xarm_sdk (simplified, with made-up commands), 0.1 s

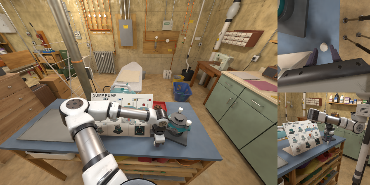R 554 -111 48, 0 0 -100, -100 -5 0, 40. Base. Camera 258 -1 629, 82 -1 -57, -1 -100 0
arm.set_servo_cartesian([554.0, -110.7, 48.3, -179.9, -0.2, -87.2])
arm.set_gripper_position(306)
base.move(0.0, 0.0, 0.0)

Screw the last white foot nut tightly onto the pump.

arm.set_servo_cartesian([553.6, -110.7, 31.7, -180.0, 0.3, -87.2])
arm.set_gripper_position(143)
base.move(0.1, 0.0, 0.0)
